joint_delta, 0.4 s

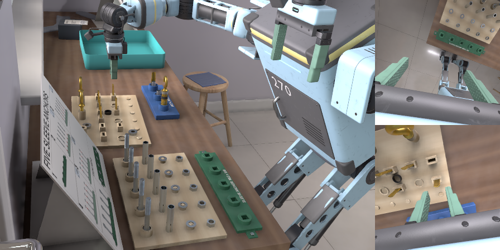R joints 127 69 -99 89 -88 88 -149, 518 -476 114, 0 -1 -100, -19 -98 1, 32. L joints 24 137 39 109 143 -95 41, 368 278 419, 0 0 -100, 0 -100 0, 110. Torso joints 353. Base. Camera 907 907 689, -40 -79 -47, -91 41 9

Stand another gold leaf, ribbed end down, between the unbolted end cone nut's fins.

R471491496484497471498500 B500500500
